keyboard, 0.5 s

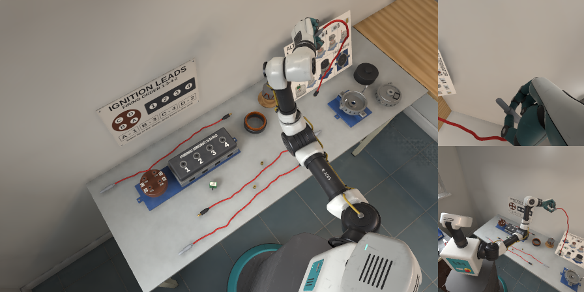R 304 740 735, 77 36 52, -52 -11 85, 0, tips 18 34 106, 19 53 109, 7 45 63, -10 43 56, -22 42 51. Base. Camera 1374, -1 90 43, 100 1 0

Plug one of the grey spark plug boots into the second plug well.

> x1
